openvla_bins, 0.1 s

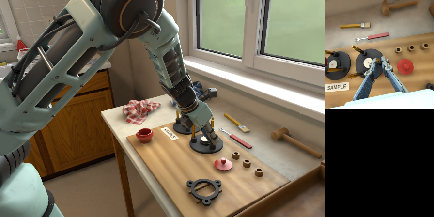R 173 104 830, 50 63 60, 55 31 -78, 14. Camera 529, -8 -90 -42

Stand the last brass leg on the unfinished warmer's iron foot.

128 128 128 128 128 128 61
